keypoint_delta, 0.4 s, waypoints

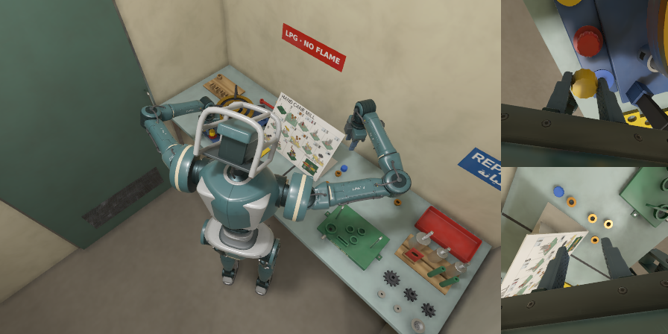R 419 980 779, 0 100 0, 4 0 -100, 46. L -236 1202 1046, 0 100 0, 99 0 16, 34. Base. Camera 2153, -1 83 56, 100 2 0

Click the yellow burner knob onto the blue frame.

R500500500 L446500586463501498532501501 B500500500
